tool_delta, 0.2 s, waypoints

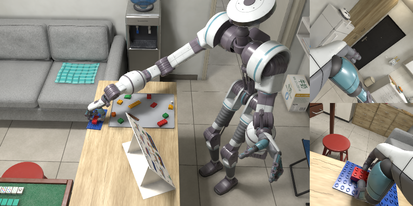R -391 1595 1529, -3 98 -19, -99 0 15, 14, tips 24 34 133, 26 81 136, 9 56 78. L 416 1092 795, -71 16 -69, -70 0 71, 119, tips 21 14 152, 30 -130 154, 6 -130 154. Base. Camera 1616, 0 68 73, 100 0 0

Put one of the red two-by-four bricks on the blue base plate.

R500499506499500500486t500504498i501493497m500500500 L500500500t500500500i500500500m500500500 B500500500
